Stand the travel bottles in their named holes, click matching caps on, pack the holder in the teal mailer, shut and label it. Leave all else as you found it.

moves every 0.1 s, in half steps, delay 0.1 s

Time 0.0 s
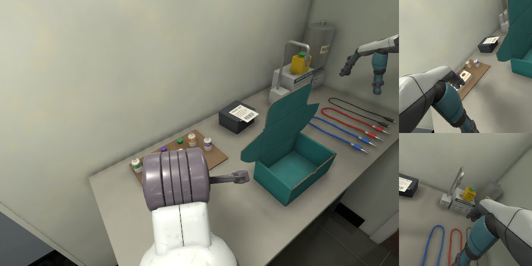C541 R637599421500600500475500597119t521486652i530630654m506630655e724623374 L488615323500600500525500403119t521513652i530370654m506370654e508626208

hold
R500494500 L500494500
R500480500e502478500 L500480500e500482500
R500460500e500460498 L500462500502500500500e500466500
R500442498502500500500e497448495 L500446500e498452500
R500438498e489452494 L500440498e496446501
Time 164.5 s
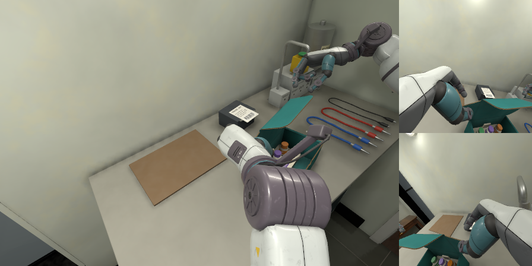C541 R585595414446559440425499566017t521532653i523584655m509554593e691599338 L527593342544565562577508436018t521469653i523415655m509446593e522608186

L469522504503506482500
L485512504
L496504501503500496500
hold
hold
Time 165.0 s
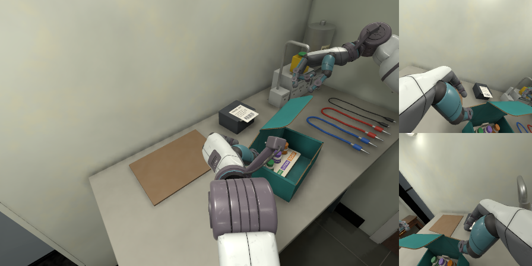C541 R585596414446559440425499566017t521532653i523584655m509554593e691599338 L522596343554558561575501434018t521469653i523415655m509446593e522608185

hold
hold
R490512488500502500500 L510512514
R479522477500504498500 L521524525498498500500
R470534467 L527534534
R470532469498504500500 L527532536t500498500i500503500
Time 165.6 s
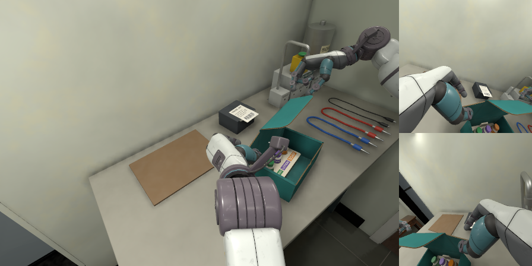C541 R583598411445559441426500567017t521532653i523584655m509554593e691602337 L525599346553559561575500434018t521469653i523415655m509446593e523610187

R474532470498504500500t500504500i500496500 L525530534t501495500i501506500
R479524475 L522526528500498500500t500495500i501506500
R488514484500502500500i500496500 L514514516t500495500i501506500
Rt500503500i501496500 Lt500496500i501506500
Ri501496500 L500500500t500496500i500506500
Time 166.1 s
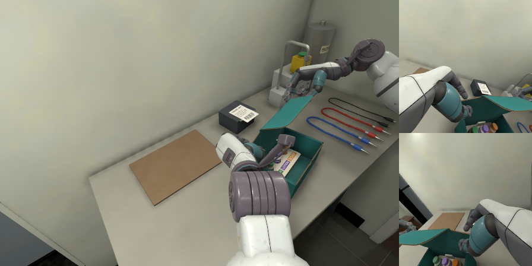C541 R577604405444559441428501569011t522536653i523580655m509554593e691609333 L530605353553559561576500435008t521463653i524423655m509446593e527614193

Rt500503500i501496500 Lt500496500i501506500
Rt500503500i500496500 Lt500496500i501506500
Rt500503500i500496500 Lt500495500i501506500
Rt500503500i500496500 Lt500495500i501506500
Rt499503500i500496500 Lt499495500i500504500
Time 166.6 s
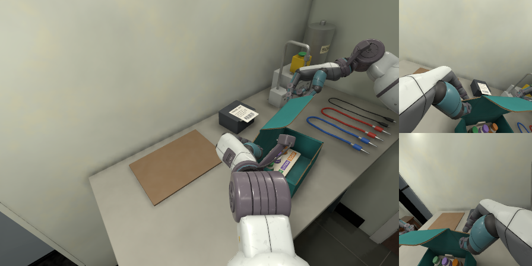C541 R577604405444559441428501569004t522540653i524574655m509554593e691609333 L530605353553559562576500435000t522456653i525432656m509446593e527614193

Rt499503500i500496500 Lt500495500
Rt500503500i501496500 L500502500t500498499i500504499
Rt500503500i500495500 Lt501495498i501507498m500500498
Rt500503500i500495500 Lt501491497i502510497m500501496
Rt500503500 Lt501490497
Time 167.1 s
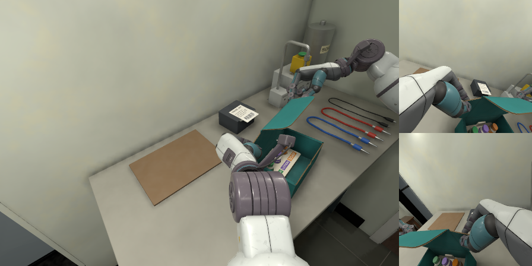C541 R577604405444559441428501569000t521545653i525567655m509554593e691609333 L530605353553559562576500435000t522454653i525435655m509446591e527614193

R500500500500502500500t500499500 Lm500500496
R503502496500508500500t501502499i501496498m500500499 L504500499500492498500m500500496
R505502493500516500500t501506498i501493497m500500496 L509500495500484498500m500500496
R510500489500520500500t501510497i502492497 L513500492498478500500m500500496e510520497
R510498489500524500500m500500496e539538483 L513500492498476502500
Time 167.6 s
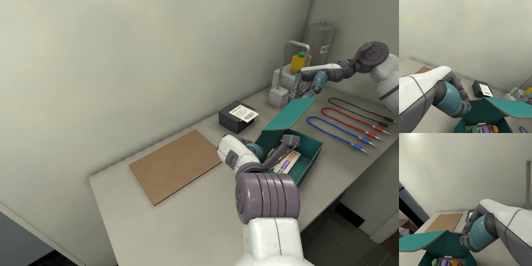C541 R578605405440559446433501574000t522545653i525564654m509554590e693612331 L531605352549558565580499440000t522454653i526436655m509446585e528616193

R510498489500524500500t501508498m500500496 L515500494500476500500m500500496
R508498489500524500500t501507498i501492497m500500496 L515500496500476500500
R506502487500524500500m500500496 L515502496500474500500
R504500484500526502500m500500496 L515500496500474500500m500499498
R504500484498524502500 L517500496500474500500
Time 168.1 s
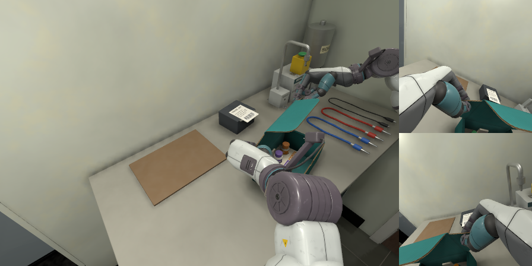C541 R580604403430559460450501587000t521547652i526565655m509554584e702621327 L533605350534559574591499459000t521453653i526436655m509446580e533622194

R504502484498524500500m500500496 L516500498500474500500
R502502484500524500500 L518500501500474500500
R501502482500524500500 L518502501500474500500
R499502482498524500500t504505499m500501499 L520500501500476500500e528520530
R497502481498524500500 L520500501500476500500e528518532
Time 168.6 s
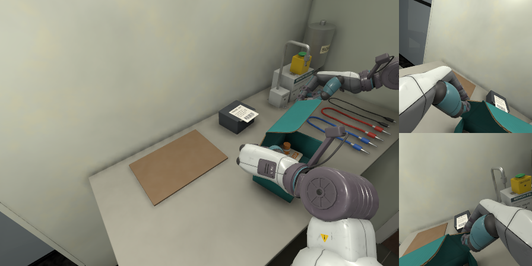C541 R581604401423558475470501595000t519549652i525566655m509554579e706629321 L535605349517558579598499480000t520452653i526435655m509445579e540629199

R497504479500524500500 L520500503500474500500e529518537
R497504479500524500500 L522502503500474500500t504493498m500499500e532518541
R497502481500524500500 L521500505500474500500e532516543
R493502481498524500500 L521500507500476500500
R493502481498524502500 L519502507500476500500
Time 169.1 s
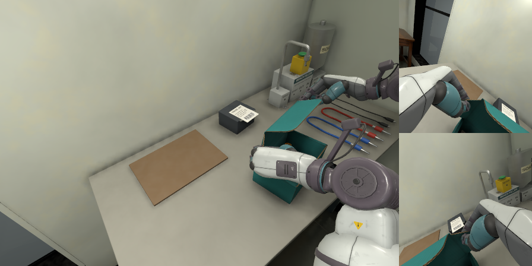C541 R582604398419558492491501600000t520550651i525567655m509555579e705635314 L538605349500558581600498502000t520452652i525434656m509444579e547633207

R493502481498524502500 L519502507502476498500
R495504481494524501500 L519502507503476494500
R493502481488520502500t505503500 L519502509503478490500
R492504483483518504500 L517502509504482486500
R492504485481516505500e472504486 L517502509507484483500e532508531
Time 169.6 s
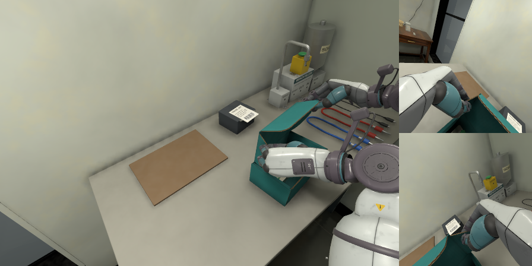C541 R582604395417556505511507599000t520549652i525567655m509555579e698640307 L541605349486557581597493522000t522454653i525434656m509444579e556637216

R490506482479514505500e486498498 L517504509509486481500e530508527
R488504482481512507500e499494508 L517504509511486481500
R488504482480512509500e496498501 L519504511513488482500
R488504484482514512500e496500499 L518504513514488484500
R488504484482514512500e500498502 L518504515514488484500
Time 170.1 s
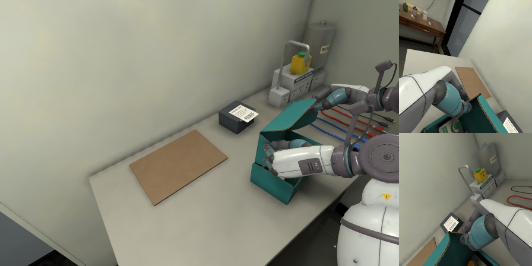C541 R581605391414551507522524595000t521548653i525567655m509555579e696641306 L544605350483551584592476533000t522455654i525434656m509444579e564639223

R488506486484512514500e497504495 L516506514516488486500
R488506486486512514500e486508486 L516506516516488488500
R488508484488510514500e494510485 L516508513516490490500
R497512479496506514500t503509497e515518480 L522512503517494496500
R510522475504500515500 L529522494515500506500
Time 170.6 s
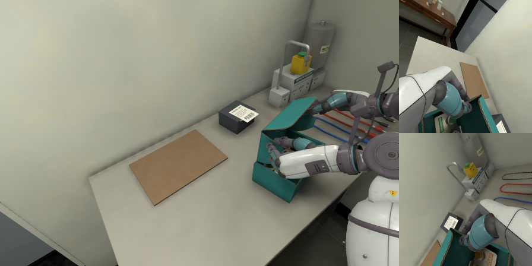C541 R579605389410541513530537588000t523544654i525568655m509555579e695642304 L546605352478542588584463539000t523457654i525433656m509444579e572643226

R518532472510494516500 L535530485514506514500
R522536473514490516500 L533536481514510516500
R522544477516488516500 L529542482514512518500e495530422
R521548481516488516500 L527546484514514518500e492524420
R517552482516488514500 L522550485511514520500e492520420
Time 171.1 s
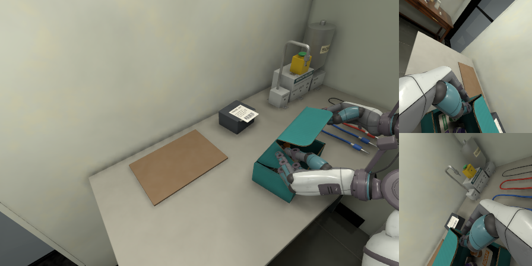C541 R586611383405527513522530593000t522543654i526568655m509555579e707651294 L553611347476527593590470532000t521458654i526433656m509444579e575650213

R514552484516488514500 L520552487512512518500e493518424
R512556488518488515500 L518554490512512518500e492514430
R509556491516490514500 L513554492512512518500e491510434
R507550495514490512500 L509548495510512518500e492506444
R503542496513492510500t502509498i500492498 L507540497508510515500t503490497i500508497e494504457
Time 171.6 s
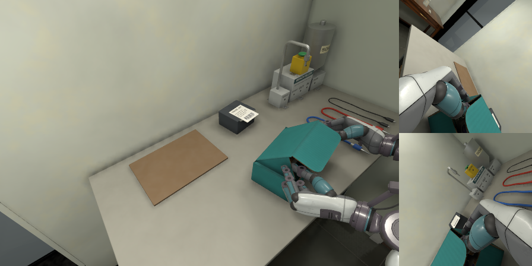C541 R590621380401514509512517598000t522542654i526567655m509555579e721656283 L557622342479513597596483523000t520458654i526433656m509444579e573654195

R500530498t501503499i500497499 L504526501t501496499i500502499e496500475
Rt501500500i501500500 L504514503t501500500i500499500e495498491
Rt501500500i501501500 Li500498501
Rt500499500i500501500 Lt501499500i500497501
Ri499501500 L501502504i500497501
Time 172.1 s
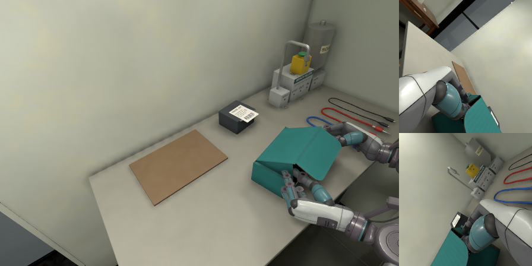C541 R591625380401510507509513599001t522540654i526569656m509555579e726657280 L557626342482510598597487519002t520461655i526433656m509444579e572655189

Rt500497499i499503499 Lt500502499i500497500
Rt500494499i499509499m500499504 Lt500505499i499491500m500501504
Rt499493499i498511498m500499508 Lt500508499i497483499m500500507
Rt500497500i498510499m500499506 Lt501505499i497481497m500500507
Rt500501500i499504500 Lt501500499i498490496m500500507
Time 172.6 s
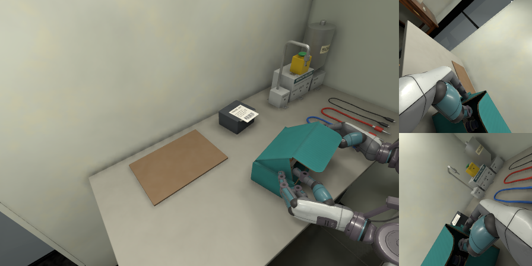C541 R590626380401510507508513599012t522534653i524579654m509554585e726657281 L557626342482510598597487519014t521466653i524420656m509445584e572655190

Rt500504500i500499501m500499505 Lt501497500i500503499m500501506
Ri500497501 Lt500496500i500508501m500501505
Rm500499504
Ri500498500m500501503 Lt500498500i500504501
hold
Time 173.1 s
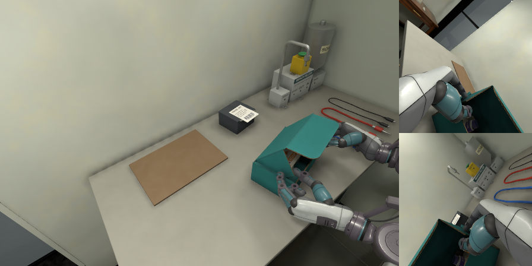C541 R590626380401510507508513599008t522538653i523579655m509553591e726657281 L557626342482510598597487519009t521463653i523420655m509446592e572655190

Li500501500m500500501
Rm500501501
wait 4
R502500498 L502500498
R512496490 L512496490
R523492481t500498500i500502500 L523492479t500502500i500498500
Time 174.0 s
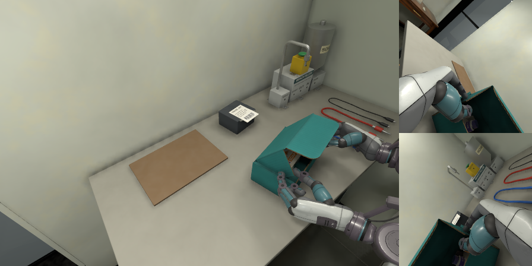C541 R591626379401510507508513599009t522538653i523579655m509555593e726657281 L558626342482510598597487519008t521463653i523422655m509446593e572655190

R536488477t500495500i499505500 L527488468t500505500i499494500
R541488484t500491500i499508500 L522486461t500508500i499491500e502504472
R546486505t500490500i499510500 L501486454t500510500i499490500e487496462
R547486525t500490500i499510500 L483486451t500510500i499491500e476492454
R542488532 L474488458e476490456
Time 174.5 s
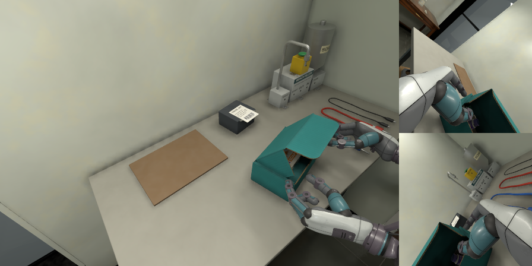C541 R600622377401510507509513599024t521528653i522588655m509555593e733657278 L561623332482510598597487519023t521472653i522411655m509446593e573656184

R530492527 L481492467e483492467
R516494514 L488494482
hold
hold
R500500500
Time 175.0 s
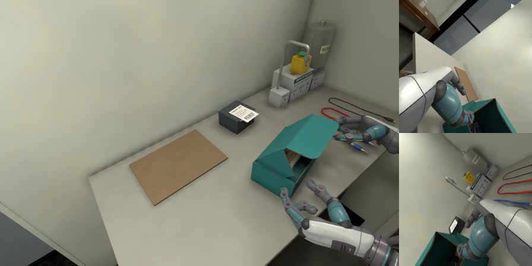C541 R605621381401510507508513599031t521523653i522593655m509555593e740653283 L557621327483510598597487519030t521477653i522407655m509446593e569654176

hold
hold
R497498504505496497500 Li500499500
R495498509510490489500 Lt500504500i499496500
R494494515515484482500 Lt500507500i499493500
R493494519517482478500e553426593 Li500494500
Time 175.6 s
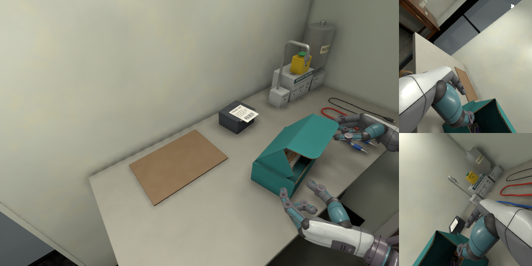C541 R605621382401514503505508600031t521523653i522593655m509555593e743651286 L557621327482510598597487519033t521479653i521405655m509446593e569654177

R491492521520480477500e552416599
R491492521520480475500 L500498500
R491492519520478475500 L500486502493504503500
R491492519520478475500 L497468506487506508500
R491490521520478475500 L494450511478510513500e446466524
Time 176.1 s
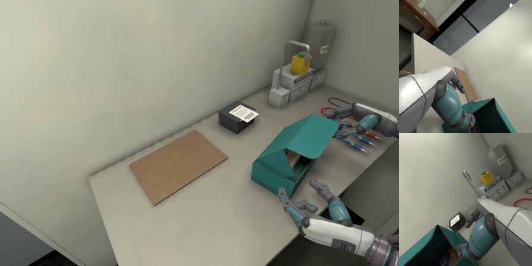C541 R603620386407535491488492599031t521523653i522593655m509555593e754632308 L557620327484512598598489518040t521484653i522400655m509446593e568654177

R489492521520478473500 L494438515471514516500e431456532
R489492521520480473500 L492428515469516518500e423446539
R489494519520480475500 L494430515467516517500e429446544
R489492519520478475500 L493428517467516517500e430442548
R489490519520478475500 L495428518467516517500e434438553
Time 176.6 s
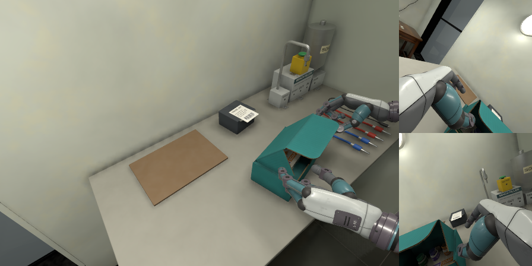C541 R600619391419556484468481593031t521523653i522593655m509555593e757610326 L556605331491534594600507507040t521484653i522400655m509446593e553643186

R489492519520480475500 L497436522467516517500e441438556
R487492516520480475500 L502442527467516517500e449438561
R487490516522478475500 L509454534467516517500e460442565
R487490518522478475500 L516464541469516518500e469444570
R487494516520480475500 L523480548469516518500e479450574
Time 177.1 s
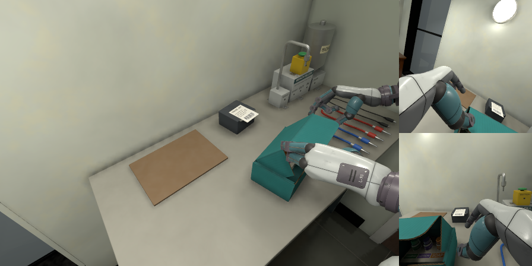C541 R598618395437575482447474581031t521523653i522593655m509555593e752594336 L558592337496558582597522489040t521484653i522400655m509446593e540628201

R486496516518480474500 L530488555469516518500e488452579
R480498515516476474500 L534494558467516517500e496452580
R475500517514474476500 L534494560467516517500e500450581
R469510516507470479500 L534496560467516517500e505450579
R464518513501468480500 L534498560469516516500e506450580
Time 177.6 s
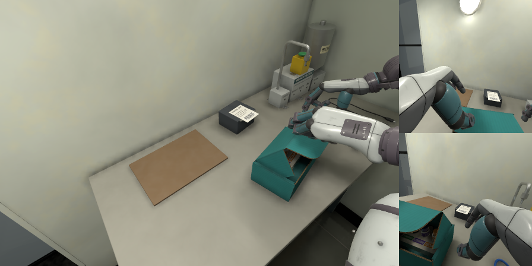C541 R594618399458589483427478564031t521523653i522593655m509555593e741587342 L565590350495577564590532469040t521484653i522400655m509446593e538616221

R458520512494468483500 L536496560469514516500e511448578
R456522510492468483500 L536498560469516518500
R454522509490468484500 L536494560469516518500
R454524509490466484500 L534498558469516518500
R454526509490466484500 L534498556469514516500
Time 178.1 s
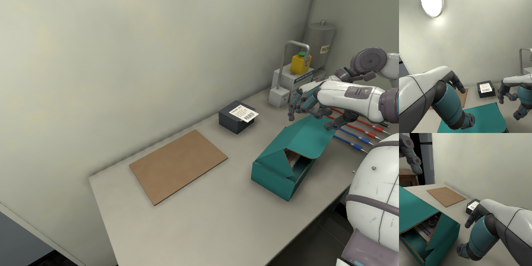C541 R585624401478592468409493541031t521523653i522593655m509555593e717584346 L574590364488590542579534449040t521484653i522400655m509446593e541603240

R454524509492468485500 L531500551474514514500e523450562
R459522506492470485500 L527510534482510514500
R465522503494474487500 L522524515492506511500
R473520492497482490500 L518538499501502508500
R484524484499490494500 L513542492507502509500
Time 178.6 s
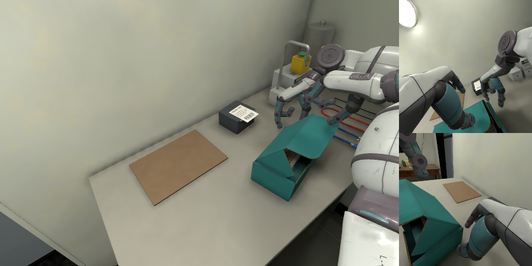C541 R576629403498590457401506516031t521523653i522593655m509555593e683578344 L581593372480594527570533437040t521484653i522400655m509446593e547594253

R499522480501496496500 L509546491509502509500
R509518481500498498500 L505546497509500509500t500499500i500501499e495524479
R508508487 L497548504507500507500e495520481
R505504495 L491548509505500505500t501497500i500501500e496518483
L486546512t501499500e500518488
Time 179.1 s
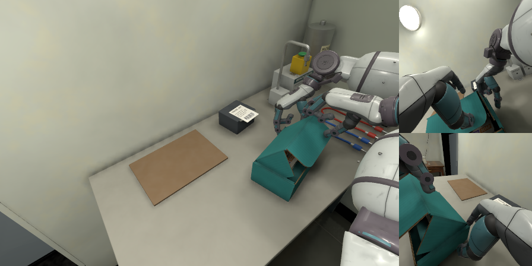C541 R576633398502590457401508513031t521523653i522594655m509555593e680579343 L582604372474590533567542439039t521483653i522401654m509446593e547600249

L484544514500500500500t501496500i500504500m500500499e501514490
L486540512498500498500t501492500i501508500m500501496
Ri500499499 L489536508t500493500
L498530502502500502500t500494500i500505500m500500496
Ri500498500 L503524496507500507500t500494499i500504499m500500496
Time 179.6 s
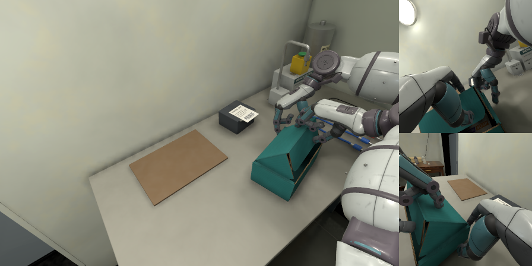C541 R576633398502590457401508513032t521523653i521595654m509555593e681580343 L579614374474591533567542439029t521477653i522408655m509447588e547604247

Ri500496500 L505522495509500509500i500504499
L507522495510500512500t501493499m500499497
R500500500i500496500 L507518495510500512500i500503500
Ri500496500 L507518495510500512500
Ri500496500 L505514497510500512500t501495500e497506492
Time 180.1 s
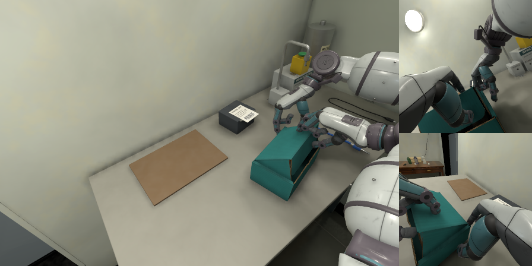C541 R575633398502590457401508513032t521523653i521595655m509555593e681580343 L581617373466585540563552443027t521475653i522409654m509445584e547608244

Ri500495500 L505514497508500511500
L502510498505500507500
hold
Lm500500499
Ri500495499 Lt500498500i500502500
Lt500499500i500501500m500500501
L500504500498500498500m500500501
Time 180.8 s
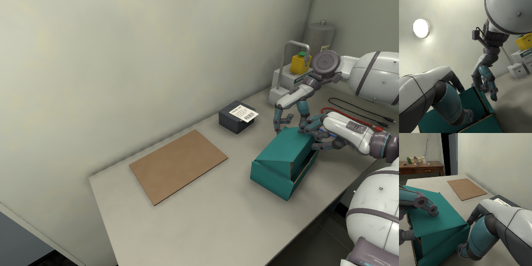C541 R575633398502590457401508513031t521523653i521594655m509555593e681580343 L581619372461581545560559445026t521474653i522409654m509445583e547609243

L502506500495500493500t500499500i500501500
L504506499491500491500t501500500i500499500
L506506499491500491500t500501500
L508506499492500489500
Ri500496499 L508508501490500488500t501501500i500501500
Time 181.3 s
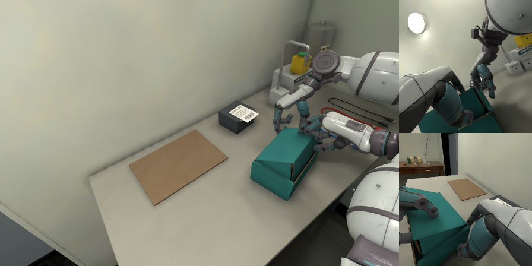C541 R575633398502590457401508513031t521523653i522593655m509555593e681580343 L583620372466585541563553443030t520477653i521406654m509445584e548609243

L506506501490500488500t501501500i500499500
L506506501490502488500
Ri500498500 L508506499490502488500
L508508499490500488500e503494508
Ri500499500 L508510499490500488500t501501500
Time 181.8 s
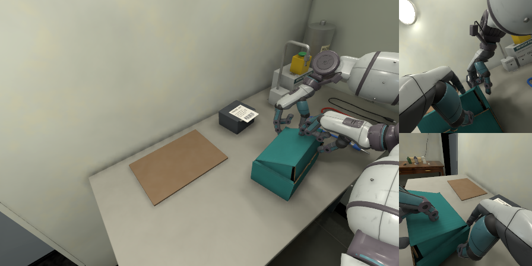C541 R575633398502590457401508513030t521522653i522591654m509555593e681580343 L584621371474591534567542438033t521478653i521403654m509445584e549609244

L506510499490500488500t500501500i501502500
R499490510 L507512497489500490500
R497474524500502500500i499500500 L504512499491500491500i501503500
R496460542506506503500t500504500i500501500 L504512499491502491500
R500460553511512506500t500502500i500500501 L503512496492502489500i501504500
